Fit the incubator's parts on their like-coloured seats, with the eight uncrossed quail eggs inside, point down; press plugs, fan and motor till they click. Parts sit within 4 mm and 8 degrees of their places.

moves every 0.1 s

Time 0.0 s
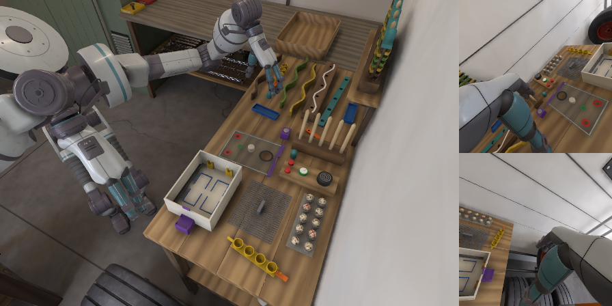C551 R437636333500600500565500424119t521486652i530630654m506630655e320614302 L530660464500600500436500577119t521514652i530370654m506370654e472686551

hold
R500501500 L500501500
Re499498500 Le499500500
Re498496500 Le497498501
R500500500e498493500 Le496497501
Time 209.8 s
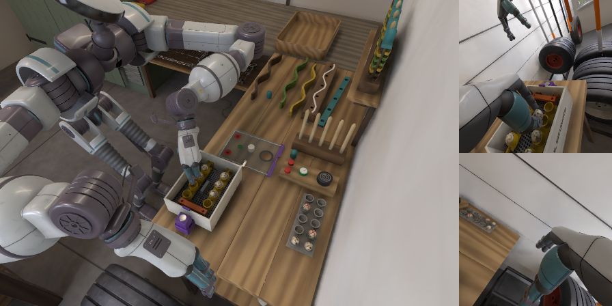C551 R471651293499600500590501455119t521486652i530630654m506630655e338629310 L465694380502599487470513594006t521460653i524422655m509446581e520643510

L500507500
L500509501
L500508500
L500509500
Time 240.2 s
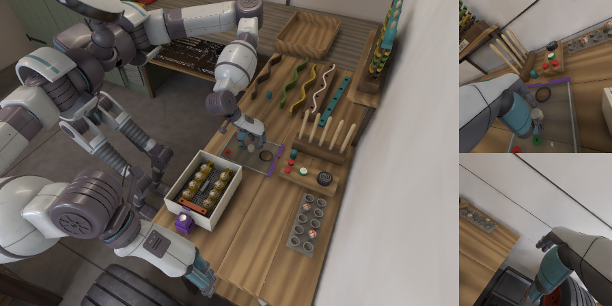C551 R471651293499600500590501455119t521486652i530630654m506630655e338630310 L521712427501600501400501495018t521468653i523415655m509445593e520626534

Lt500499500i500502500
Lt500496499i500504499m500500499
Lt501489496i502511496m500501496
Lt502481494i503519494
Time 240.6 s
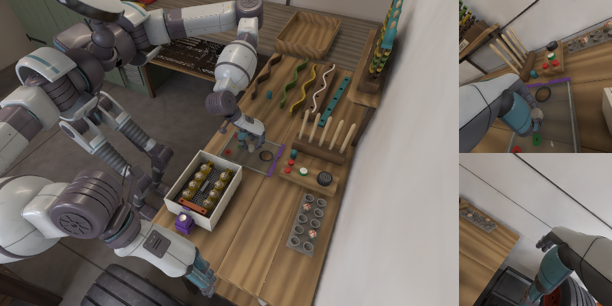C551 R471651293499600500590501455119t521486652i530630654m506630655e338630310 L521712427501600501400501495010t522463652i523421654m509446590e520626534

L500498500m500500496
L500491500t502482495i503518495m500500496
L500483500m500500496
L500482499m500500496
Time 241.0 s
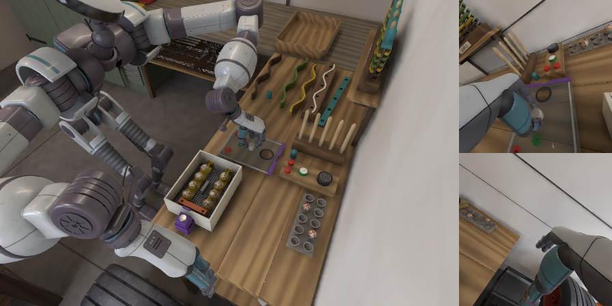C551 R472651293499600500590501455119t521486652i530630654m506630655e338630310 L521707427501600501400501495009t522463652i524421654m509446585e520625534

L499485500m500500496
L499491500
L500494500m500500496
hold
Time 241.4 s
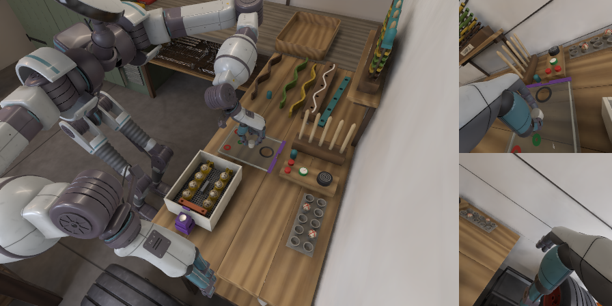C551 R471651293499600500590501455119t521486652i530630654m506630655e338630310 L521704427501600501400501495009t522463652i524421654m509446581e520623535

hold
L500499500m500499498
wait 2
Re500500500 L498488499500504500500e498491504
L495477499500509500500e497485511
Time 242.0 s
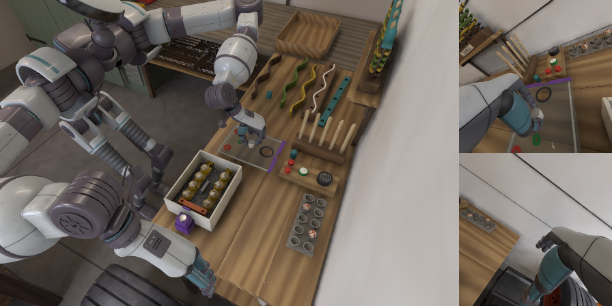C551 R472651293499600500590501455119t521486652i530630654m506630655e338630310 L520703427501600501400501497010t522463652i524421654m509445578e519622535

L491465497499514500500e495480516
L489460496499518500500e493478517
L486460493500520500500e493479515
L486461490500520500500e494483514
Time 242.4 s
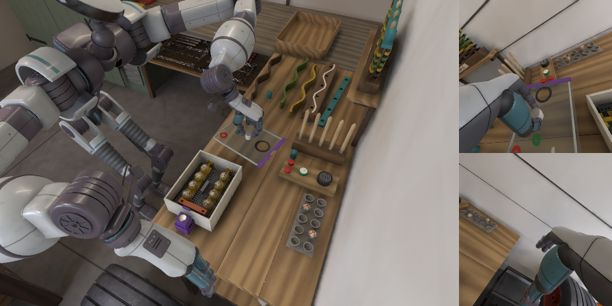C551 R471651293499600500590501455119t521486652i530630654m506630655e338630310 L516688426502600501402501520010t522463652i524421654m509445578e517614542

L484466486500520500500e495484508
L482472483500521500500
L479479478500521500500
L477486473500520501500
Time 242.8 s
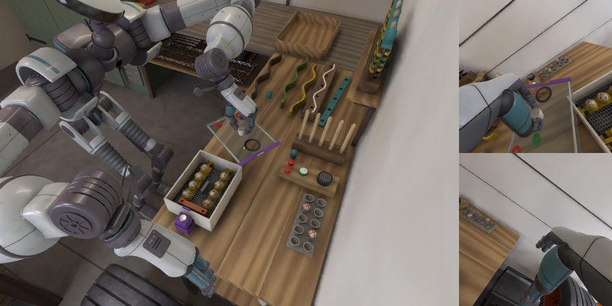C551 R471651293499600500590501455119t521486652i530630654m506630655e338630310 L509676419502600501412502548010t522463652i524421654m509445578e516609543

L475492468500520501500e502496481
L474498465499520501500e503499478
L473500464499521500500e503500475
L473501464499521500500e503503473
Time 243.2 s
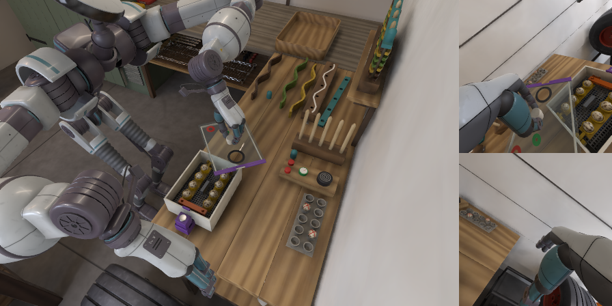C551 R471651293499600500590501455119t521486652i530630654m506630655e338629310 L498674405502600500429501571010t522463652i524421654m509445578e517608533

L472501464499520500500e503503473
L472501464499520501500e502504471
L473501464499520500500e501503470
L475503466499521500500e501506472
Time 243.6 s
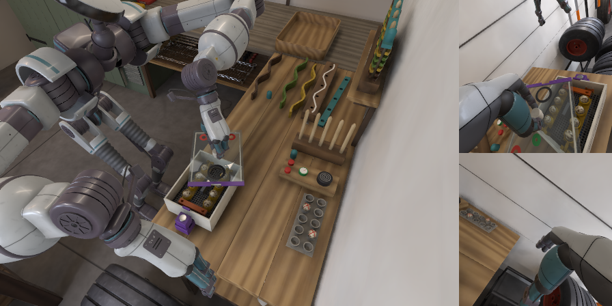C551 R471651293499600500590501455119t521486652i530630654m506630655e338629310 L486675390503600500453501588010t522463652i524421654m509445578e517608521

L477508470499521500500e502512476
L480512474499520501500e502514479
L485518480500519501500e502515483
L490521485500517501500e502516487
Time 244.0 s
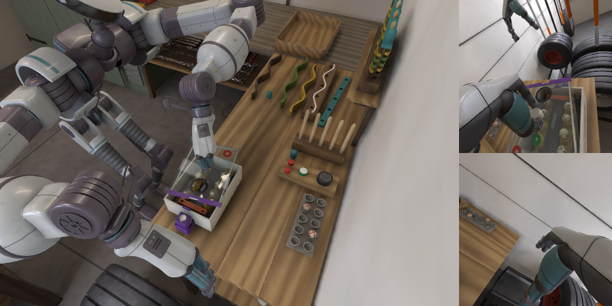C551 R471651293499600500590501455119t521486652i530630654m506630655e338629310 L479678380503600499477501597010t522463652i524421654m509445578e518613511

L494520492499513500500
L498514496499508500500
L500509500499505501500
L500505500
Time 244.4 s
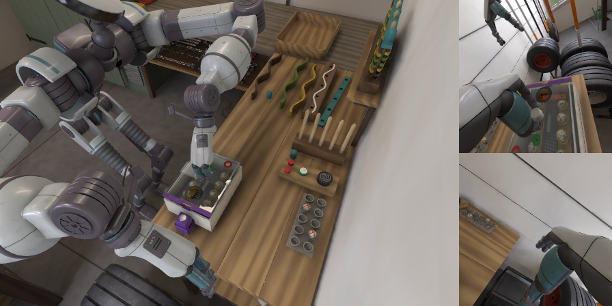C551 R471651293499600500590501455119t521486652i530630654m506630655e338630310 L476686377502600499494502600010t522463652i524421654m509445578e519618510

L500502500500501500500
hold
L500499500
hold
